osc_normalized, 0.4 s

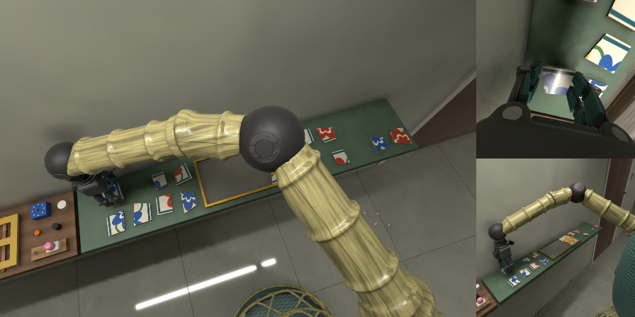R 726 322 49, 0 0 -100, -100 9 0, 56. Base. Camera 320 42 856, 39 -13 -91, -39 -92 -4

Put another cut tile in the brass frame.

[-0.049, -0.515, 0.066, -0.007, 0.001, 0.402, 0.07, 0.000, 0.000, 0.000]
